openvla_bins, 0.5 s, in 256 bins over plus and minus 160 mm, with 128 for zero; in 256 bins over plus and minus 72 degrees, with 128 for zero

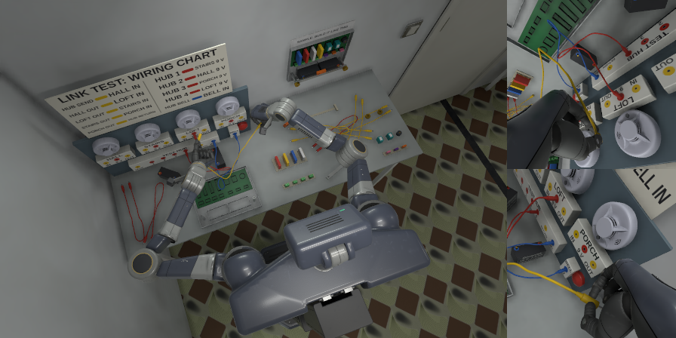R 29 -190 1370, 6 36 93, -79 -55 27, 0, tips 18 35 106, 19 55 109, 7 45 63, -10 42 56, -22 41 51. L -221 -102 1275, -15 -92 36, -29 -31 -91, 0, tips 16 -37 124, 17 -54 126, 6 -45 63, -10 -42 57, -22 -41 52. Base. Camera 1474, -3 -36 -93

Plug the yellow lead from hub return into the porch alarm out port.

74 164 74 120 122 81 0 128 128 128 128 128 128 128 128 128 128 128 128 128 128 128 124 129 128 128 128 127 0 128 128 128 128 128 128 128 128 128 128 128 128 128 128 128 128 128 128
